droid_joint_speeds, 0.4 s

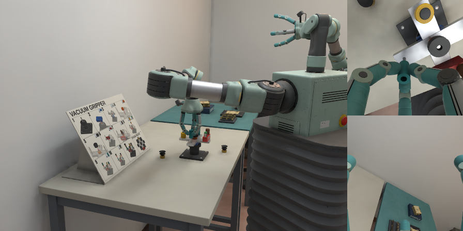R joints 89 59 -19 129 -124 90 -85, 424 -217 561, 82 57 -7, 58 -81 12, 142, tips 0 -82 147, 71 41 147, -71 41 147. L joints 105 62 -101 126 -117 106 -20, 387 293 132, 0 0 -100, 65 -76 0, 12, tips 0 13 146, 14 -7 146, -11 -7 146. Torso joints 358. Base. Camera -740 1062 538, 83 -50 -24, -51 -86 1

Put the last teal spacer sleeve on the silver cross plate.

[0.00, 0.00, 0.00, 0.00, 0.00, 0.00, 0.00, 0.00, 0.000, 0.000, 0.000, 0.000, 0.000, 0.000, 0.000, 0.000, 0.000, -0.10, 0.01, -0.02, 0.01, -0.06, -0.09, 0.05, 1.00, 0.000, 0.000, 0.000, 0.000, 0.000, 0.000, 0.000, 0.000, 0.000, 0.000, 0.000, 0.000, 0.000]
